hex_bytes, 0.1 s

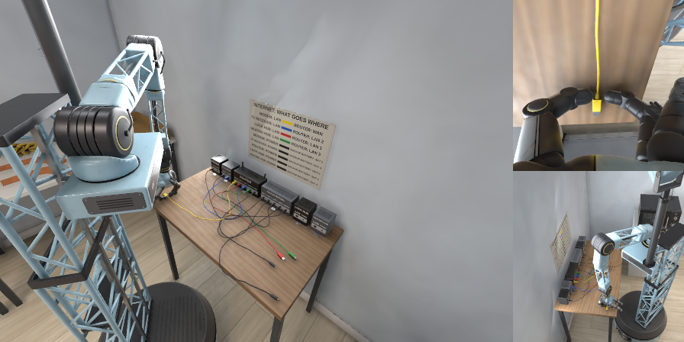R -465 875 1017, -4 100 -6, -66 -8 -75, 17, tips 0 -21 158, 30 125 157, 0 19 160, -30 124 157. Base. Camera 881, 3 55 83, 100 -5 0

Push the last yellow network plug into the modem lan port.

800800800800800800F3B800800800800800800800800800800800800800800800
